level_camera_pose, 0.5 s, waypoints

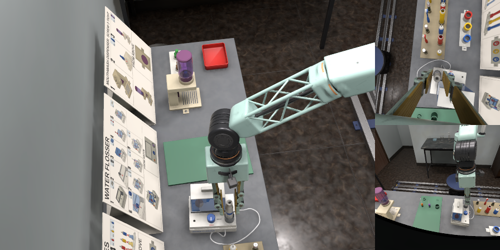R 42 1406 706, 3 98 -18, -100 3 -3, 36. Camera 1546, -5 81 59, 100 6 0
R511851427503598482400503497036

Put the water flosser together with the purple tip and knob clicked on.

R510829429502598482400502498036
